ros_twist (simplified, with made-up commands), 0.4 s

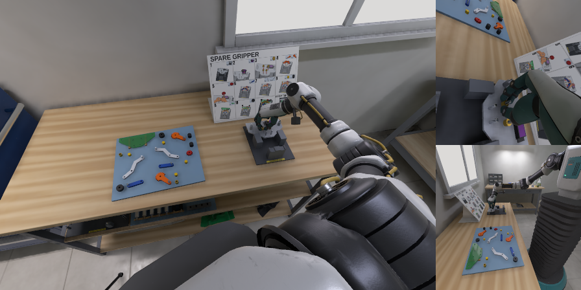R 437 -510 862, 6 4 -100, 77 63 7, 7, tips 14 35 124, 24 56 126, 6 59 125, -10 43 58, -22 41 52. Base. Head -31 53. Camera 59 -45 1493, 51 -31 -80, -52 -85 0

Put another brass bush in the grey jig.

twist: {linear: {x: -0.002, y: 0.004, z: 0.083}, angular: {x: 0.00, y: 0.00, z: 0.02}}
gripper: {position: 0.014}
thumb: {thumb_x: 0.002, thumb_y: -0.001, thumb_z: 0.000}
index: {index_x: 0.000, index_y: 0.011, index_z: 0.000}
middle: {middle_x: 0.000, middle_y: 0.004, middle_z: 0.001}
ring: {ring_x: 0.000, ring_y: -0.005, ring_z: 0.009}
little: {little_x: -0.001, little_y: 0.000, little_z: 0.009}
cmd_vel: {linear: {x: 0.000, y: 0.000}, angular: {z: 0.000}}
head: {pan: 0.00, tilt: 0.00}
